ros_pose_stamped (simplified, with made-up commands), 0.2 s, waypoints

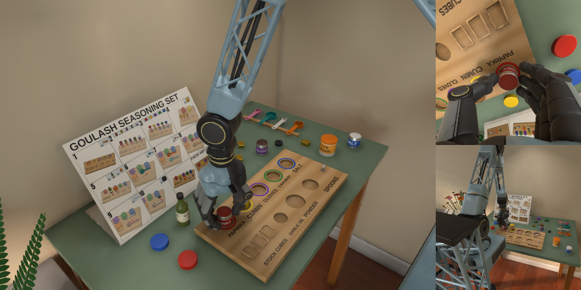R 587 125 61, 0 0 -100, 42 91 0, 41, tips 0 -33 176, 30 30 178, 0 31 179, -30 30 178. Camera 166 518 686, 60 -55 -58, -70 -72 -5
pose: {position: {x: 0.5867, y: 0.1254, z: 0.0608}, orientation: {x: 0.218, y: 0.976, z: 0.000, w: 0.001}}
gripper: {position: 0.0406}
thumb: {thumb_x: 0.0000, thumb_y: -0.0326, thumb_z: 0.1760}
index: {index_x: 0.0303, index_y: 0.0297, index_z: 0.1777}
middle: {middle_x: 0.0000, middle_y: 0.0313, middle_z: 0.1790}
ring: {ring_x: -0.0303, ring_y: 0.0297, ring_z: 0.1777}

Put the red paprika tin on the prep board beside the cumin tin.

pose: {position: {x: 0.5867, y: 0.1248, z: 0.0615}, orientation: {x: 0.213, y: 0.977, z: -0.001, w: 0.004}}
gripper: {position: 0.0502}
thumb: {thumb_x: 0.0000, thumb_y: -0.0386, thumb_z: 0.1760}
index: {index_x: 0.0303, index_y: 0.0356, index_z: 0.1777}
middle: {middle_x: 0.0000, middle_y: 0.0373, middle_z: 0.1790}
ring: {ring_x: -0.0303, ring_y: 0.0356, ring_z: 0.1777}
